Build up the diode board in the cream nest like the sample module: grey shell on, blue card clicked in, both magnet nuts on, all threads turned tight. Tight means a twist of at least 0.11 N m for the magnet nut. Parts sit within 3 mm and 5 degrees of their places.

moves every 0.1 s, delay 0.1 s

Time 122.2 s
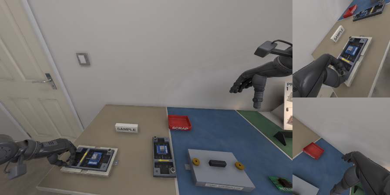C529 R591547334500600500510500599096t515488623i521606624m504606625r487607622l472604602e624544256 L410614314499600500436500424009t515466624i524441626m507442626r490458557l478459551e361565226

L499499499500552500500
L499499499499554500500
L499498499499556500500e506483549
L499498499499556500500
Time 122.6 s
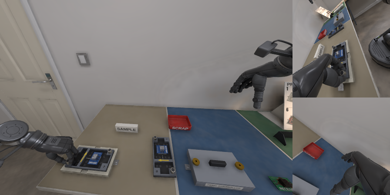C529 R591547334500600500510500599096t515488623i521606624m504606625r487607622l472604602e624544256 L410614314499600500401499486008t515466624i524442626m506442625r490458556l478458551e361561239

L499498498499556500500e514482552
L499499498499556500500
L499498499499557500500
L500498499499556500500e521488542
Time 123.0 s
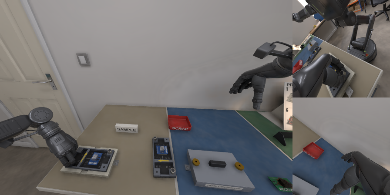C529 R591548334500600500510500599096t515488623i521606624m504606625r487607622l472604602e624544256 L410614314500600501419500559008t514466624i524443626m506442626r490458556l478458551e366555259

L499498498499557501500
L499498498500556501500
L499499498500556500500e516492523
L499498499500555500500t502484494r500499500
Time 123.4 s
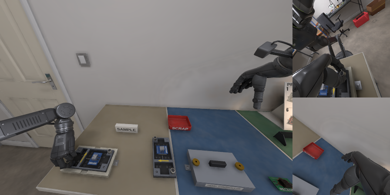C529 R591548334500600500510500599096t515488623i521606624m504606625r487607622l472604602e624544255 L410614314500600501485499599008t513467624i524444625m506443625r490458556l478458551e374551273

L499498499500549501500
L500498499500539501500
L500498499499523500500t503482494i499508497
L499498499500510500500
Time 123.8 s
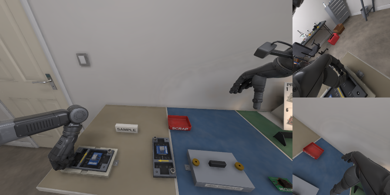C529 R591548334500600500510500599096t515488623i521606624m504606625r487607622l472604602e624544256 L410614314500600500546500589008t514467624i524444625m506444625r490457556l478458551e378550278

hold
hold
L500499499500500500500
hold
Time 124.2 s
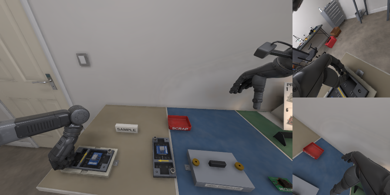C529 R591548334500600500510500599096t515488623i521606624m504606625r487607622l472604602e624544256 L410614314500600500550500587008t514467624i525445625m506444625r490457556l478458551e378549278

hold
hold
L500499499500500500500
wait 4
L499498499500499500500t501491497i499504498m500504498
L499498499501498500500t500501500i500501500m500501500
Li500499500m500499500
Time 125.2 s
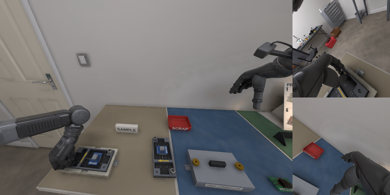C529 R591548334500600500510500599096t515488623i521606624m504606625r487607622l472604602e624544256 L411615314500600499550501586008t514468624i525444625m506444625r490457556l478458551e379550279

L499498499500497500500t500501500i500498500m500498500
L499499499500487500500t500501500i500497500m500498500
L499499499500473500500t500502500i500497500m500497500
L500499499500458500500t501503499i500494500m500494499r500502503l500502503
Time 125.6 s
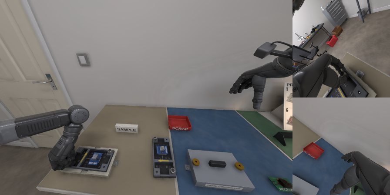C529 R591548334500600500510500599096t515488623i521606624m504606625r487607622l472604602e624544256 L410614314500600500543500590014t514470625i525442625m506441625r490457556l478458551e378550278

L500499499500450500500t501502500i499495500m500495500r500503504e491503488
L500499499501446500500t501500500i499496500r500502506l501502506
L499499499501444500500t500498500m501499500r500500504l501500504
L500499499500443499500r500500503l501500502
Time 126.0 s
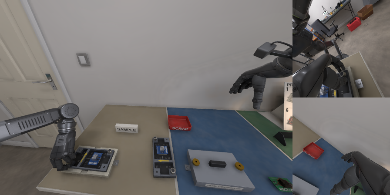C529 R591548334500600500510500599096t515488623i521606624m504606625r487607622l472604602e624544256 L410614314499600500480500598021t515473624i524436625m506436625r490460560l478460554e375552274

L500499499500445499500r500500502l500500502e481507465
L500499499500444500500r500500502
L500498499501444500500r500500502l500500502
L500499499501444500500r500500502
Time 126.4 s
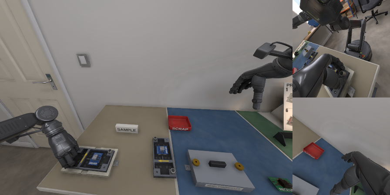C529 R591548334500600500510500599096t515488623i521606624m504606625r487607622l472604602e624544256 L410615315499600500416500555020t515471624i524436625m507436625r490459564l478460558e367555261

L500499499501444500500
L500499498500445500500l500501501
L501499498500445499500e495516452
L501498499501447499500
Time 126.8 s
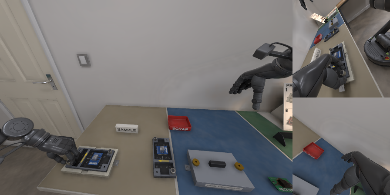C529 R591548334500600500510500599096t515488623i521606624m504606625r487607622l472604602e624544256 L410615315499600499402499480020t515471624i524436625m507436625r490460566l478461559e362561241

L501498499501450500500e500513466
L501498500500453500500l501500500
L501499500500455500500
L501499500500456500500
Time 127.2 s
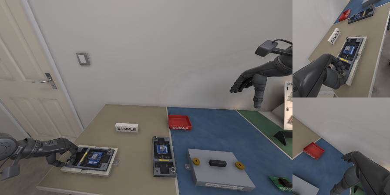C529 R591547334500600500510500599096t515488623i521606624m504606625r487607622l472604602e624544256 L410614314499600500439499421020t515471624i524436625m507436625r490460566l478461560e361564226

L500499499501456500500
L500499499501454500500
L500499500500452500500
L501499501500450500500
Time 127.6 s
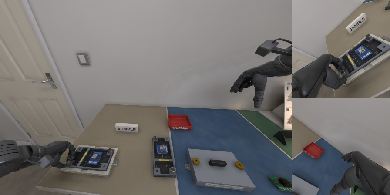C529 R591547334500600500510500599096t515488623i521606624m504606625r487607622l472604602e624544256 L410614314500600500496500400020t515471624i524436625m507436625r490459566l479461560e361563227

L500499501500447500500e505487555
L500499501500445500500e510481565
L500499500500444500500
L499499500499443501500e521480564
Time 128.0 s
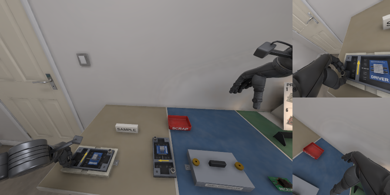C529 R591548334500600500510500599096t515488623i521606624m504606625r487607622l472604602e624544256 L411615315501600500563499422020t515471624i524436625m507436625r490459566l479461560e363560247

L500500499499443501500
L499498500499445501500
L500498499499451500500e520489534
L500499498499459500500e516486524
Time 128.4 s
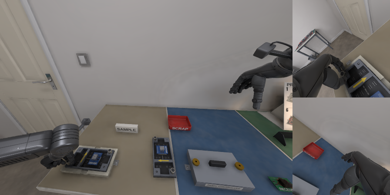C529 R591548334500600500510500599096t515488623i521606624m504606625r487607622l472604602e624544256 L410614314500600501599500488020t515471624i524436625m507436625r490459566l479461560e371554268

L500498499499475500500
hold
hold
hold
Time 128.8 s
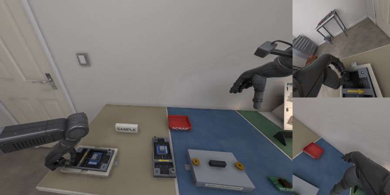C529 R591547334500600500510500599096t515488623i521606624m504606625r487607622l472604602e624544256 L410614314500600500596500527020t515471624i524436625m507436625r490459566l479461560e375550274

Lt500496500i500504500m500504500
L501499499500500501500
Lt500501500i500505500m500504500
L500499499t500501500i500505500m500504500
Li500505500m500504500
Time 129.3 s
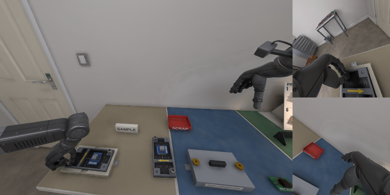C529 R591547334500600500510500599096t515488623i521606624m504606625r487607622l472604602e624544256 L411614314499600500596501527015t515469624i524440625m507439625r490459566l479461560e376550275

L499499499500502500500i499500500m500505500
L500499499500514500500m500505500
L500499499500529500500t501494499i499503499m500501499
L500499499500544499500t501487497i499507498m499503498r500500498l500499498e486501476
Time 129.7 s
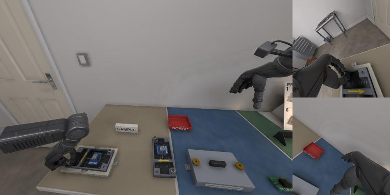C529 R591547334500600500510500599096t515488623i521606624m504606625r487607622l472604602e624544256 L410614314499600500598501520014t515471625i523441626m507444626r490459566l479461560e375550274

L500499499500553499500t502482495i499509497m499505497r500500497l500500497
L500499499500558500500i499509497l501500497
L500499499501558500500t501484495i498510497m500506497r500500497l501500497
L500499499501557500500t500485495r500500497
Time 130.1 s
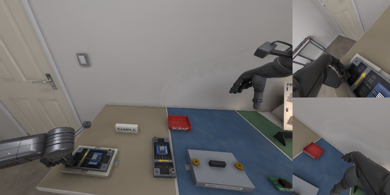C529 R591548334500600500510500599096t515488623i521606624m504606625r487607622l472604602e624544256 L410614314500600499589500454009t516467624i524442625m506444625r490460563l479461557e367553261

L500499499501556500500i498510496l500500498
L500499499500554500500r500500497l500500498
L500499499500552500500
L500498499500549500500r500499497l500499498
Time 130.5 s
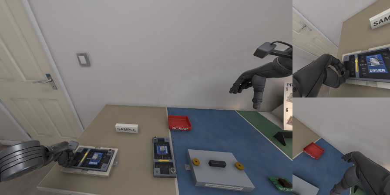C529 R591548334500600500510500599096t515488623i521606624m504606625r487607622l472604602e624544256 L411615315499600499530499405009t515467624i524442626m506444625r490460560l479461554e361563236

L500498499501546499500
L500498499500544499500
L499498498500544499500i497511496r499499499l500499499
L500499498500545499500
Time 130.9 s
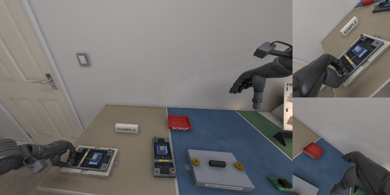C529 R591548334500600500510500599096t515488623i521606624m504606625r487607622l472604602e624544256 L411615315499600500465499406008t515466624i525442626m506444625r491459557l479460552e361566226

L500499499500547499500
L500499499499548499500r500499499l500499499
L499499498499552499500
L500498498499555500500
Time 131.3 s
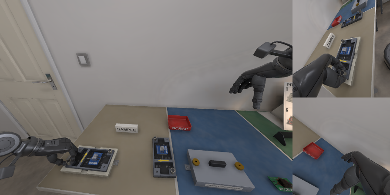C529 R591548334500600500510500599096t515488623i521606624m504606625r487607622l472604602e624544256 L411615315499600501416499446009t515466624i524442626m506443625r490458557l478459551e361563232

L500498498499557500500
L500499498498558500500e512483555
L500499498498559500500
L499498498499558500500
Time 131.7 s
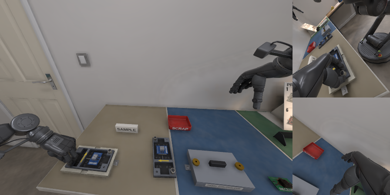C529 R591548334500600500510500599096t515488623i521606624m504606625r487607622l472604602e624544256 L411615315499600501402499522008t514466624i524442625m506443625r490457556l478458551e364558251

L499499498499558500500e521489546
L499498498499559501500t503488496
L499498498499558501500t503486495e521490535
L499498498499558501500
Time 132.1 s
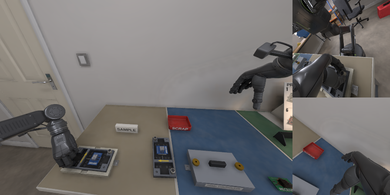C529 R591548334500600500510500599096t515488623i521606624m504606625r487607622l472604602e624544256 L411615314500600501449499586009t513467624i524443625m506443625r490457556l478458551e371553269

L499498499499554501500
L499498499500546501500e511493514
L499498499500531500500
L499498499500516500500
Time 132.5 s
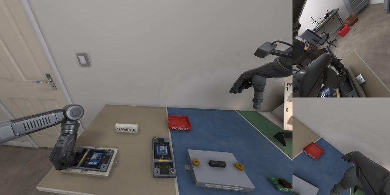C529 R591548334500600500510500599096t515488623i521606624m504606625r487607622l472604602e624544256 L411615314500600500520500598009t514468624i524444625m506444625r490457556l478458551e377551277

hold
hold
Lt503488497i498507498m500504498
Lt501496499i499502499m500502499
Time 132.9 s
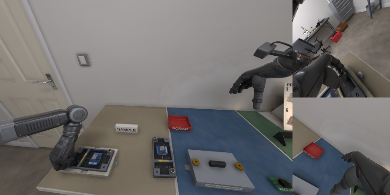C529 R591548334500600500510500599096t515488623i521606624m504606625r487607622l472604602e624544256 L411615314500600500534500594010t514468624i524443625m506444625r490457556l478458551e378550278

Lt500501500i500499500m500499500
L499498500500497500500t500501500i500499500
L499498500500485500500t500501500i500498500m500498500
L500499499500471500500t500502500i500498500m500498500
L500499499500457500500t500503500i500497500m500498500
L500499499500449500500m500498499e488503483
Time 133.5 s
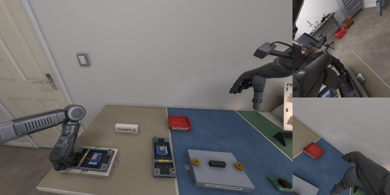C529 R591548334500600500510500599096t515488623i521606624m504606625r487607622l472604602e624544256 L410615314500600500516500599015t514471624i524441625m506441625r490457556l478458551e377551277

L500499499500444500500t501500500
L500499499500444500500t500498500
L500499499500444500500t500498500i500498500m500498501r500501502l500501501
L500499499501444500500t501499500i500497500m500498501r500500503l500502504
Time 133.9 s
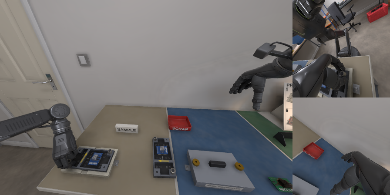C529 R591548334500600500510500599096t515488623i521606624m504606625r487607622l472604602e624544256 L411615315499600500444500583018t514472624i524439626m506439624r490457556l478458551e371553269

L500499499501444500500r500500503
L500499499501444500500m500499500r500500504
L500499499501444500500m500499500r500500504l501502503
L500498498501444500500l501502503
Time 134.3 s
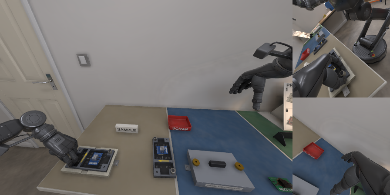C529 R591548334500600500510500599096t515488623i521606624m504606625r487607622l472604602e624544256 L410615315499600500402499519019t515471624i524436626m506437625r490458560l478460554e364558251

L501498498501445500500r500500502e495515452
L501499499501447499500r500500502l501500502
L501499499501449499500
L501498499500452500500r500501501
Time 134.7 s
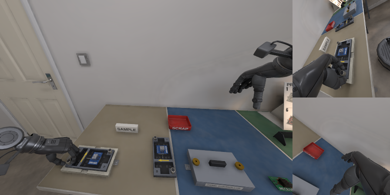C529 R591547334500600500510500599096t515488623i521606624m504606625r487607622l472604602e624544256 L410614314499600500416499445020t515471624i524436626m506436625r490458563l479462558e361563232

L501498499500453500500r500501501l500499501
L501499500500454500500
L500499500501454500500r500501501
L500499500501453500500r500501501
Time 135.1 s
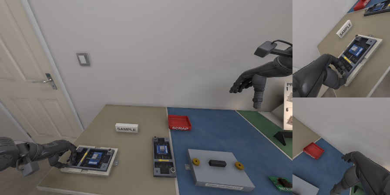C529 R591547334500600500510500599096t515488623i521606624m504606625r487607622l472604602e624544256 L411614314499600499467499406020t515471624i524436626m506436625r490459565l479461559e361563226

L500499500501452500500
L500499501500449500500
L500499501500447500500e506489557
L500499501500445500500e512483566
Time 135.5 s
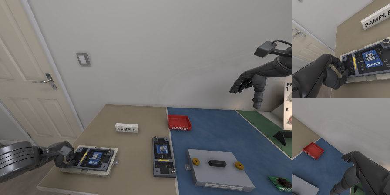C529 R591547334500600500510500599096t515488623i521606624m504606625r487607622l472604602e624544256 L411614314500600500533500406020t515471624i524436626m506436625r490460566l479461559e361561236

L500499500500443501500
L499499500499443501500e523481564
L500499499499445501500
L499498500499451501500
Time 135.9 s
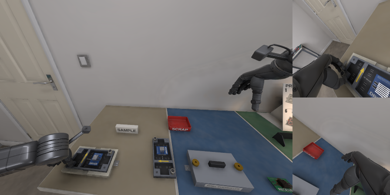C529 R591548335500600500510500599096t515488623i521606624m504606625r487607622l472604602e624545256 L411616315501600500589500455020t515471624i524436626m506436625r490460566l479461559e367556261

L500498499499461500500e517493528
L500499498499476500500
hold
hold
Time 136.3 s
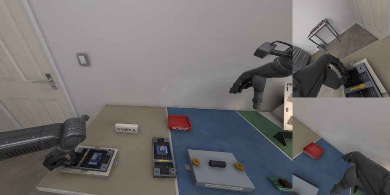C529 R591548334500600500510500599096t515488623i521606624m504606625r487607622l472604602e624544256 L411614314500600500600500508020t515471624i524436626m506436625r490460566l479461559e374552272

hold
Lt500498500i500503500m500503500
Lt500496500i500506500m500505500
Lm500505500
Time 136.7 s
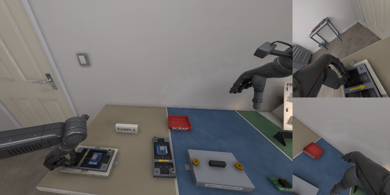C529 R591548334500600500510500599096t515488623i521606624m504606625r487607622l472604602e624544256 L411614314500600500600500510017t515470624i524437626m506438625r490460566l479461559e374552273

Lt500501500i500506500m500505500
Lm500505500
L500499500500502500500t500498499i500502499m500501499
L500499500500514500500t501490498i499503498m500502498r500500499l500500499
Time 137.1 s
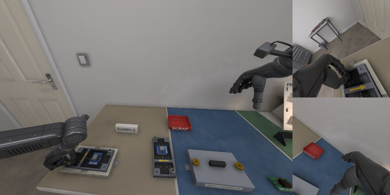C529 R591548334500600500510500599096t515488623i521606624m504606625r487607622l472604602e624544256 L410614314500600500600500509013t515471624i524443626m506443626r490460566l479461559e374552273

L500499499500528499500t502483495i499505497m499504497r500500497l500500497
L500499498500542499500t502481494i498508497m499507497
L500499499501551500500t501483495i498509497r500500497l501500497
L500499499501555500500t501485495r500500497l501499498
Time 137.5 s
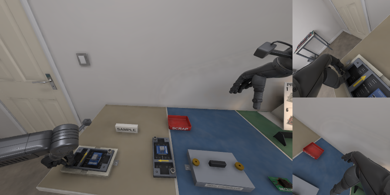C529 R591548334500600500510500599096t515488623i521606624m504606625r487607622l472604602e624544256 L411615314500600499594499466009t516467624i524441625m506443625r490460563l479461557e370553266

L500499499501556500500i498510497l501499498
L500499499500556500500r500500497l500500498
L500499499500555500500
L500499499501552499500t500485495r500499497l500500498e496517445
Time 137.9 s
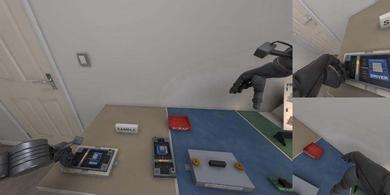C529 R591548334500600500510500599096t515488623i521606624m504606625r487607622l472604602e624544256 L411615315500600499544499410009t516466624i524441626m506443625r490460560l479460554e362560244

L500499499501549499500
L500499499501547499500
L500499499500545499500r499499498l500499499e502505484
L500499499500544499500
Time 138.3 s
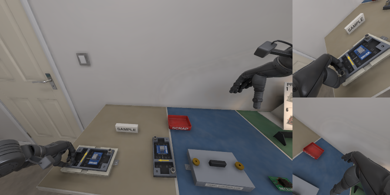C529 R591547334500600500510500599096t515488623i521606624m504606625r487607622l472604602e624544256 L411614314499600499477499403009t515466624i524441626m506443625r490459558l479460552e361564227

L500499499500544499500
L500499499500546499500i498511496r500498499l500499499
L500499499499550499500
L500499499499552499500
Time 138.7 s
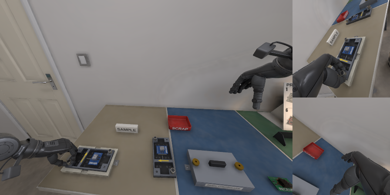C529 R591548334500600500510500599096t515488623i521606624m504606625r487607622l472604602e624544256 L411615315499600500424500435009t515466624i524441626m505443625r490458556l478459551e361564229

L500499499499555499500
L500499499500556500500
L500499499500557500500e510485551
L500499499500557500500
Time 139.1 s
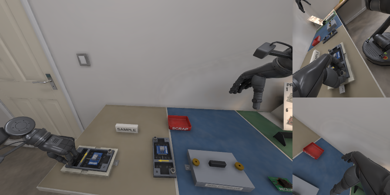C529 R591548334500600500510500599096t515488623i521606624m504606625r487607622l472604602e624544256 L411615315500600500400500505008t515466624i524442626m505442625r490457556l478458551e362560245

L500499499500557500500e518485550
L500499499500556500500t500486496
L500498499500556500500
L500499498500556500500e520491535
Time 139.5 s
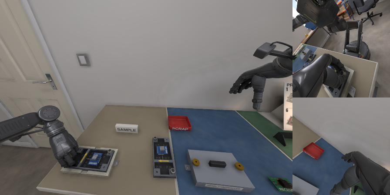C529 R591548334500600500510500599096t515488623i521606624m504606625r487607622l472604602e624544256 L411615315500600500433500575008t515466624i524443625m505443625r490457556l478458551e369554264

L500499498500556500500
L500498499500555501500
L500499499500549501500e513496518
L500499499500540500500
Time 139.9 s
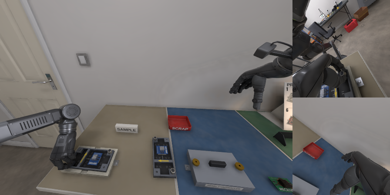C529 R591548334500600500510500599096t515488623i521606624m504606625r487607622l472604602e624544256 L411615314500600500505500600008t514467624i524443625m505443625r490457556l478458551e376552275

L500498499500524500500
hold
hold
L500499499500500500500
